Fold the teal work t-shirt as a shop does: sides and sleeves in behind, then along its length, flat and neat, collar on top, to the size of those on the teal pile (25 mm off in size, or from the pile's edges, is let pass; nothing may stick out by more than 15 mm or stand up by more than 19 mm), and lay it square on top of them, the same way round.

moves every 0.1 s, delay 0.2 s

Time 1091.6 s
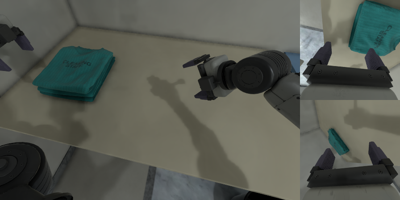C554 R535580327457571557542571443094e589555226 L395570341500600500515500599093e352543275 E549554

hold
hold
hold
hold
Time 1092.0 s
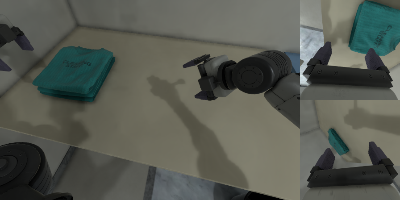C554 R536580327458571557542571443094e589555226 L395570341500600500515500599093e352543275 E549554

hold
hold
hold
hold
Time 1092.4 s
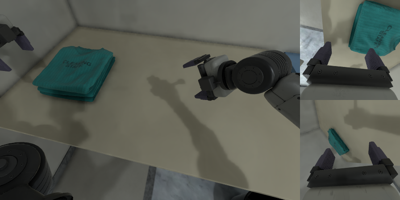C554 R536580327457571557542571443094e589555226 L395570341500600500515500599093e352543275 E549554

done
